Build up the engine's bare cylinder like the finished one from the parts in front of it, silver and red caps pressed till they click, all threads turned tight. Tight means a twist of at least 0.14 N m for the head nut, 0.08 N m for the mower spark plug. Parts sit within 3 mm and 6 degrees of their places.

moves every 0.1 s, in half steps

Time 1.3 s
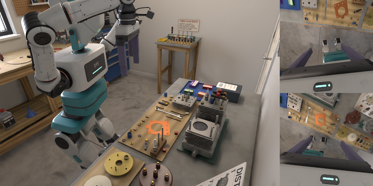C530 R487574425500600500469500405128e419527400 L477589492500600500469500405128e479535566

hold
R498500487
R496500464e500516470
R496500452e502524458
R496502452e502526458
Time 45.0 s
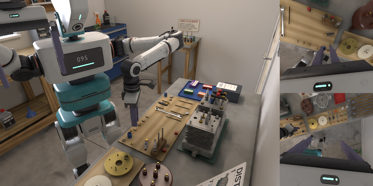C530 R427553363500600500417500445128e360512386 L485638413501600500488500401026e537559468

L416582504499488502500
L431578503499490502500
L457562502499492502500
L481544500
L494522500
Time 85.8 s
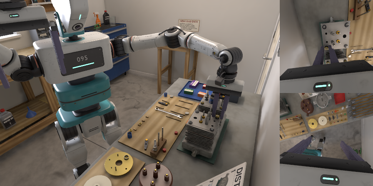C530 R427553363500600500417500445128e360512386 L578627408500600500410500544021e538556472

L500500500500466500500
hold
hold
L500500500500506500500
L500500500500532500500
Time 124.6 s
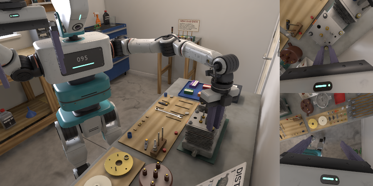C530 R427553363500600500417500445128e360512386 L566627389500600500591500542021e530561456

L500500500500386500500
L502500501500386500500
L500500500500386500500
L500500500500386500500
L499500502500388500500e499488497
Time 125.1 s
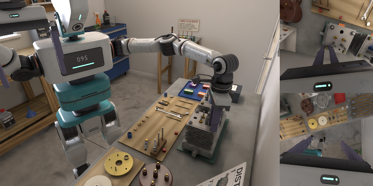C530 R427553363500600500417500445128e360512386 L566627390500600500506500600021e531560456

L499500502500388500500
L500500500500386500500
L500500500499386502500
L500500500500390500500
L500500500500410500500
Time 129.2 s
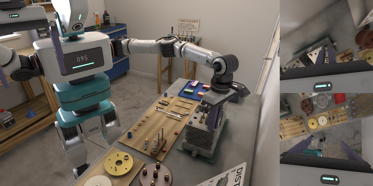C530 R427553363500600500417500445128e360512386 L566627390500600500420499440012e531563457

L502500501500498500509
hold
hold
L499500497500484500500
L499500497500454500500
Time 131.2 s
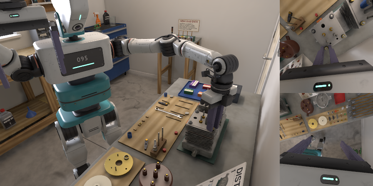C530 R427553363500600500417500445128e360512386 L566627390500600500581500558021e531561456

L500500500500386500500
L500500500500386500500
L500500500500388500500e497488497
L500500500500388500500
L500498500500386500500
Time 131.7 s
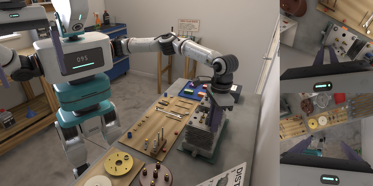C530 R427553363500600500417500445128e360512386 L566627390500600500488500599021e530559456

L500500500500386500500
L500500500500386500500
L500500500500400500500
L500500500500422500500
L498500499499450502479
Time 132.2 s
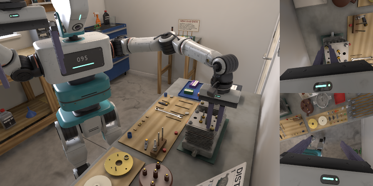C530 R427553363500600500417500445128e360512386 L566627390500600500412501547021e530558456

hold
L500500500500496500500
hold
hold
hold
L500502500500516500500
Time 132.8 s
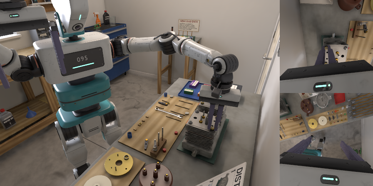C530 R427553363500600500417500445128e360512386 L566627390500600499408500539012e530558456

L500502500500546500500
L500502500500576500500
L500502500501598498500
L500502500501610498500
L500502500500612500500
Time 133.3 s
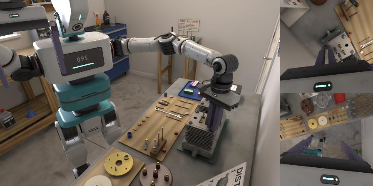C530 R427553363500600500417500445128e360512386 L566627390500600500458500591012e530559456

L500502500500612500500
L500502500500614500500
L500502500500614500500
L500502500500614500500
L500502500500614500500
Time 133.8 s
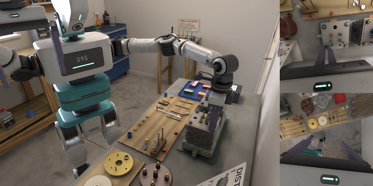C530 R427553363500600500417500445128e360512386 L566627390500600500560500580012e530560456

L500502500500612500500
L499502502500612500500
L500502500498614499500
L500502500500614500500
L502502501500614500500
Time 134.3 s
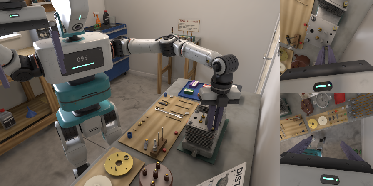C530 R427553363500600500417500445128e360512386 L566627390500600500599500486012e531561456

L502502501500614500500
L501502503500612500500e501494498
L502502501500612500500
L502502501500614500500
L502502501500614500500
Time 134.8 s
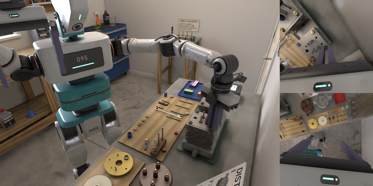C530 R427553363500600500417500445128e360512386 L566627390500600500534500406012e531561456

L502502501500612500500
L502502501500612500500
L502502501500614500500
L502502501498602499500
L502502501498578499500
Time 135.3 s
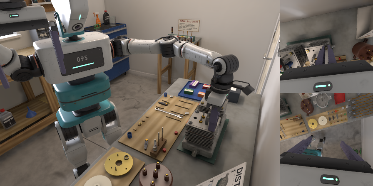C530 R427553363500600500417500445128e360512386 L566627390500600500437500423012e531562456

L502502501500548500500
L502502501500520500500
hold
hold
L502502501500500500510
L502502501500500500509
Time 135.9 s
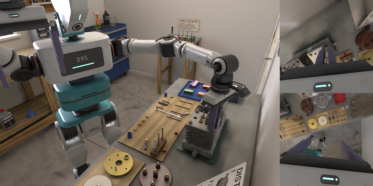C530 R427553363500600500417500445128e360512386 L566627390500600500421499439012e531563456

hold
hold
hold
hold
L498498499500494500500
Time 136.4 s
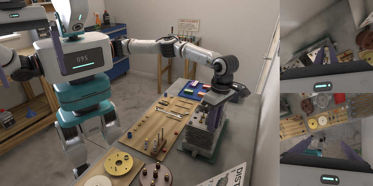C530 R427553363500600500417500445128e360512386 L566628390500600500421500438021e531563457

L498498499500468500500
L498500499500438500500
L500500500500412500500
L500500500500396500500
L501500498500388500500
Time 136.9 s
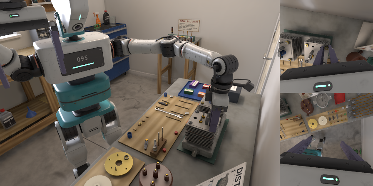C530 R427553363500600500417500445128e360512386 L566628390500600500483500401021e531562457

L501500498500386500500
L500500500500386500500
L500500500500386500500
L500500500500386500500
L500500500500386500500e497490501
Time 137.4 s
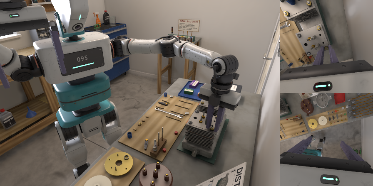C530 R427553363500600500417500445128e360512386 L566628390500600500579500439021e531562456

L500500500500386500500
L500500500499386502500
L500500500500386500500
L500500500500388500500
L500498500500388500500
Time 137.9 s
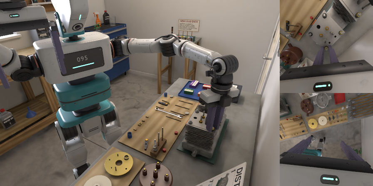C530 R427553363500600500417500445128e360512386 L566628390500600500592500540021e531561456

L502500501500386500500
L500500500500386500500
L500500500500386500500
L500500500500386500500
L500500500500386500500
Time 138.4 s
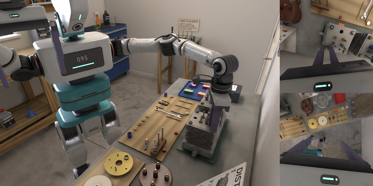C530 R427553363500600500417500445128e360512386 L566627390500600500508500600021e531560456

L500500500500386500500
L500500500500386500500e496490499
L500500500500388500500
L500500500500392500500
L500500500500410500500
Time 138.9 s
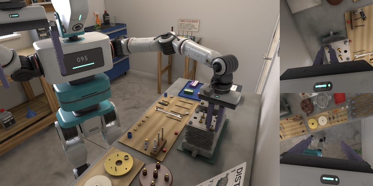C530 R427553363500600500417500445128e360512386 L566628390500600500418501557021e530559456

L498500499499436502479
L498500499499466502500
L499500502500488500500
hold
L500500500502506501500
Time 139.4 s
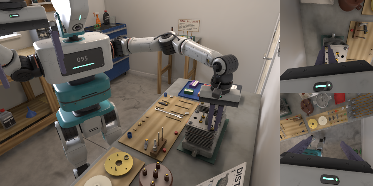C530 R427553363500600500417500445128e360512386 L566627390500600499407500538012e530558456

L500500500500532500500
L500500500500562500500
L500500500500588500500
L500500500500604500500
L502502501501612498500
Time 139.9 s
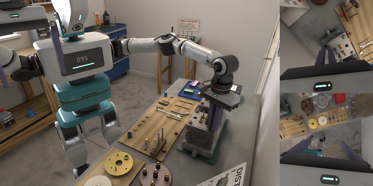C530 R427553363500600500417500445128e360512386 L566627390500600500457500590012e530559456

L502502501500614500500
L502502501500614500500
L500502500498614499500
L500502500498614499500
L500502500500612500500
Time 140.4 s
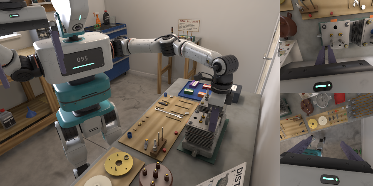C530 R427553363500600500417500445128e360512386 L566628390500600500559500581012e531561456

L502502501500612500500
L502502501500614500500
L502502501500614500500
L500502500500614500500
L500502500500614500500e500496506
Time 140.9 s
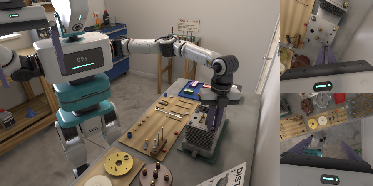C530 R427553363500600500417500445128e360512386 L566628390500600500599500486012e531562456

L500502500500614500500
L502502501500612500500
L502502501500612500500
L502502501500614500500
L500502500500614500500
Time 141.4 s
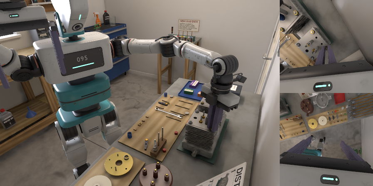C530 R427553363500600500417500445128e360512386 L566628390500600500535500406012e531562456

L500502500500614500500
L500502500500614500500
L500502500500614500500
L502502501500610500500
L500502500500590500500
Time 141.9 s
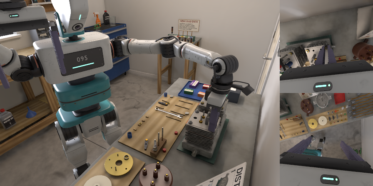C530 R427553363500600500417500445128e360512386 L566628390500600500443500418012e531563456

L500502500500564500500
L500502500500534500500
hold
hold
L502500501500500500510
L502500501500500500509
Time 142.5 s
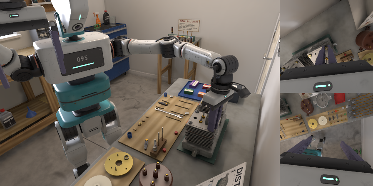C530 R427553363500600500417500445128e360512386 L566628390500600500421500439012e531563456

hold
L500500500
L498500499500494500500
L498500499500468500500
L500500500500438500500
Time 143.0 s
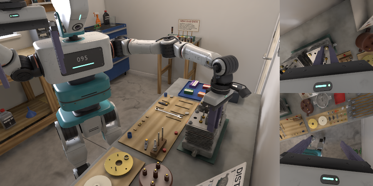C530 R427553363500600500417500445128e360512386 L566628390500600500428500431021e531563456

L500500500500412500500
L500500500500396500500
L499500497500388500500e497490503
L501500498500386500500
L500498500500386500500
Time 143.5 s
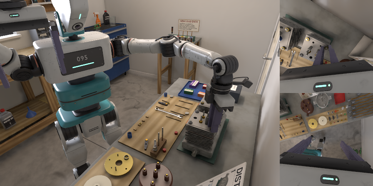C530 R427553363500600500417500445128e360511386 L566628390500600500516500401021e531562456

L499500502500386500500
L500500500500386500500
L500500500500386500500
L500502500500386500500
L500500500498388499500
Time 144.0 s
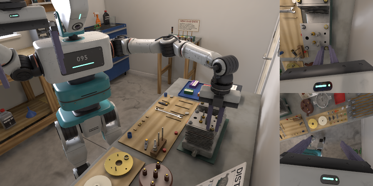C530 R427553363500600500417500445128e360511386 L566628390500600500595500467021e531561456

L500500500498388499500
L500500500500386500500
L500500500500386500500
L500500500500386500500
L500500500499386502500
